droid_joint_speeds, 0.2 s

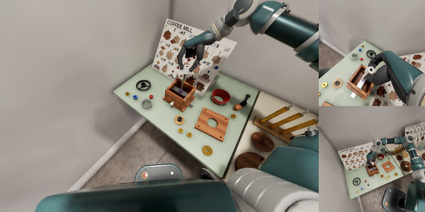R joints 110 60 -99 97 129 -68 -17, 496 -150 225, -27 16 -95, 55 84 -1, 24, tips 15 27 124, 24 65 125, 6 67 125, -10 43 56, -22 42 51. Torso joints 566. Base. Camera 123 -9 514, 54 -3 -84, -7 -100 0

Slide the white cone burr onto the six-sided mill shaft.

[-0.28, 0.07, -0.04, 0.11, -0.14, 0.24, -0.13, 0.91, 0.000, 0.000, 0.000, 0.000, 0.000, 0.000, 0.000, 0.000, 0.000, 0.000, 0.000, 0.000, 0.000, 0.000, 0.000, 0.000, 0.000, 0.000, 0.00]
